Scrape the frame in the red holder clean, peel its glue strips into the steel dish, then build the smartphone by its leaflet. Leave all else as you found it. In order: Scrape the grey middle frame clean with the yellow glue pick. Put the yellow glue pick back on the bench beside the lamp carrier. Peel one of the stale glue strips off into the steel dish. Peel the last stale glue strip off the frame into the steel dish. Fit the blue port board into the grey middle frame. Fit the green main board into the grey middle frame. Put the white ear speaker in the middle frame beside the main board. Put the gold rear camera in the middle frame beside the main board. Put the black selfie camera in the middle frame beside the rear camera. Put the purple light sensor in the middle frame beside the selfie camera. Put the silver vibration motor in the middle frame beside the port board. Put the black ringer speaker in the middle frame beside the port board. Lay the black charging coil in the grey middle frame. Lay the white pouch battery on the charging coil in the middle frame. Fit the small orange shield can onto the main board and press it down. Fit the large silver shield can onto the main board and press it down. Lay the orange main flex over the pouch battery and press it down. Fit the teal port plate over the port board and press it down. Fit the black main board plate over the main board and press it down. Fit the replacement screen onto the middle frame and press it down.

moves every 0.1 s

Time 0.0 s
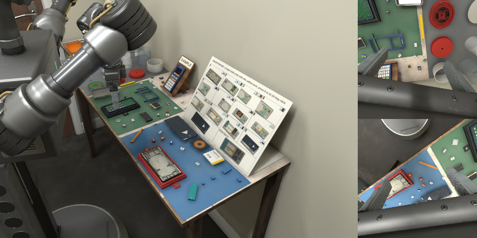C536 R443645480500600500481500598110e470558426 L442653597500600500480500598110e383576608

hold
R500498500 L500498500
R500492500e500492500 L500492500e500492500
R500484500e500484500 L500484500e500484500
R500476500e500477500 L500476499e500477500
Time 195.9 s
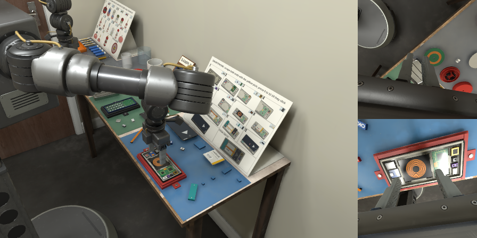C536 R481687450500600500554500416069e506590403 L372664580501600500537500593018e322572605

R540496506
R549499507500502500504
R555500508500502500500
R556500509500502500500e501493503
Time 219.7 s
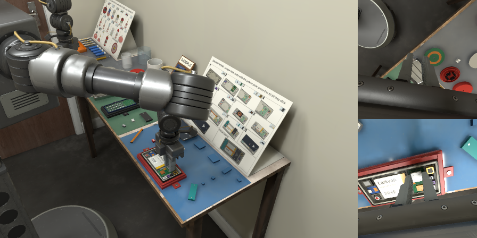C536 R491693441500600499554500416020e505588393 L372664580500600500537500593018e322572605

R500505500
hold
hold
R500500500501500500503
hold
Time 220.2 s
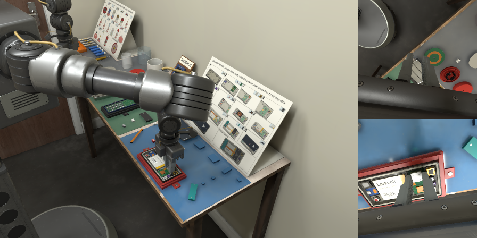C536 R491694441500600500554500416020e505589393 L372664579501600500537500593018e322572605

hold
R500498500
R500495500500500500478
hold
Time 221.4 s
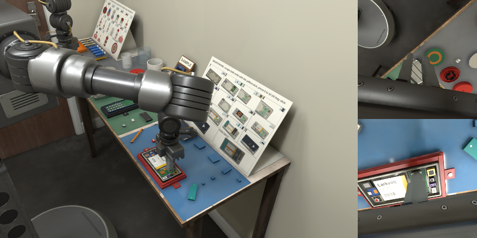C536 R492694441500600500554500416000e504589393 L372664579501600500537500593018e322572605

R500507500
hold
L501500500
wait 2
R501495500
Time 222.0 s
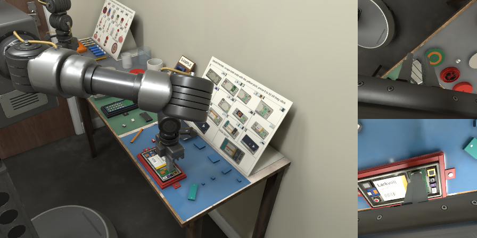C536 R492694441500600500554500416000e504589393 L372664579501600500537500593018e322572605

R500484502500500500510
R497478515500496500506
R490479530500491500508 L500499500
R483487544500487500500e508493551
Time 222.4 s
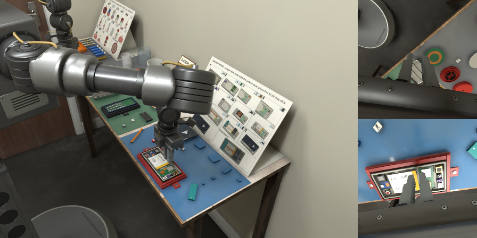C536 R490687448500600501560501420010e506586397 L372664579500600500537500593018e322572605

R478495549499485500500e508496559
R473499549499484500500e504500563
R470500546500484500500e499503561
R466500543500485500506e496502560
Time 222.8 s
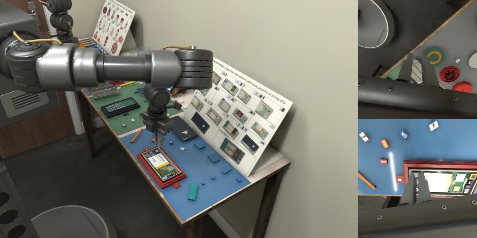C536 R481686465500600500574500432006e507585420 L372664580500600500537500593018e322572605

R463500542500485500509
R460499540500485500500
R459500538500485500503
R458501535501484500500
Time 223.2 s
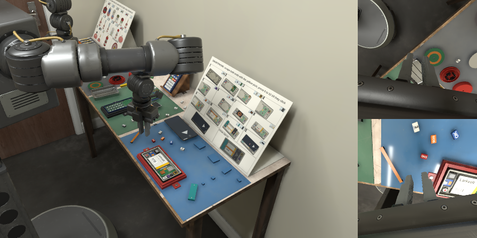C536 R464686483500600500587500451018e503587443 L372664580500600500537500593018e322572605

R460504531501484500500
R472511520500489500500
R486517510
R497515502
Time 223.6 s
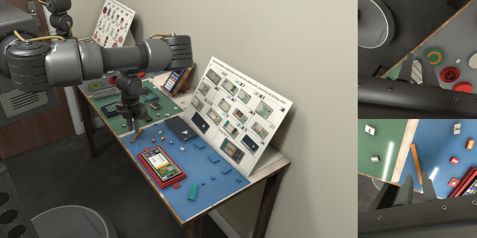C536 R454691490501600499593499462018e497592458 L372664580501600500537500593018e322572605

hold
hold
hold
hold
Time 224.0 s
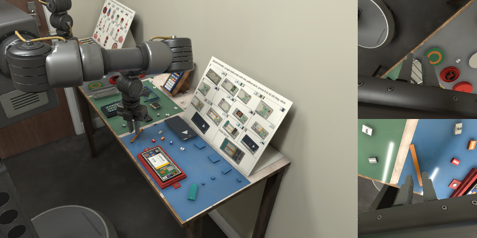C536 R455692490500600500593500462018e497593458 L372664579501600500537500593018e322572605

R503507504500501500497e499501502
R505513507
R505516507500501500500
R502513504
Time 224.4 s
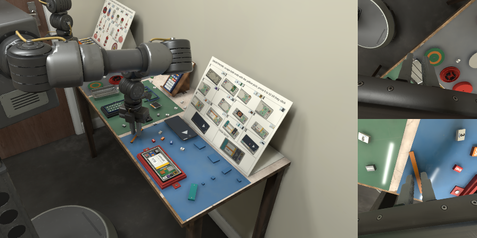C536 R456696492500600499592500461015e496595459 L372664580500600500537500593018e322572605

R501508501
hold
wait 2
R500500500500500500497
hold
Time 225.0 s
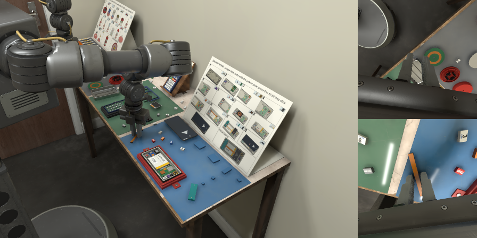C536 R456698492500600500592500461015e496597458 L372664580501600500537500593018e322572605

hold
R500500500501500500497
hold
R500500500500500500497
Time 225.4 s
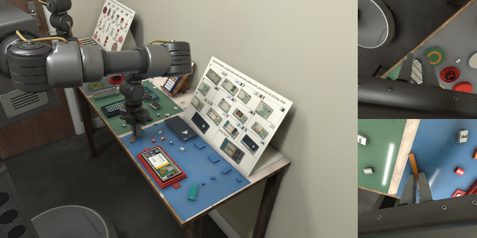C536 R456698492500600500592500461008e496597458 L372664580501600500537500593018e322572605

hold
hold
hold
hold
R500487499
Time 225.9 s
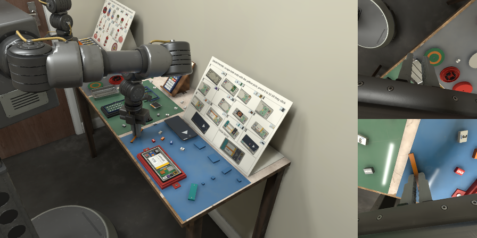C536 R456698492500600500592500461007e496597458 L372664580501600500537500593018e322572605

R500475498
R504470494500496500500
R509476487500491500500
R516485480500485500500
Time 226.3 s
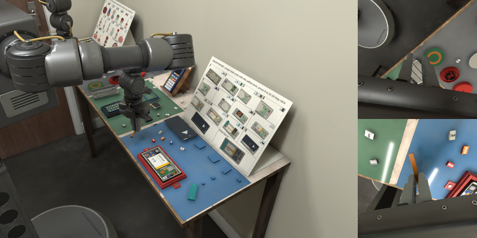C536 R458688490501600500594500466007e498589456 L372664580501600500537500593018e322572605

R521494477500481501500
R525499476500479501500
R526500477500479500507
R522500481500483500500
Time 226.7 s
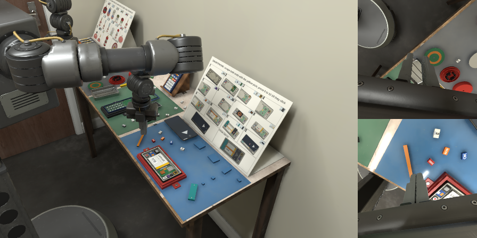C536 R465687482500600500599500488000e503587443 L372664579500600500537500593018e322572605

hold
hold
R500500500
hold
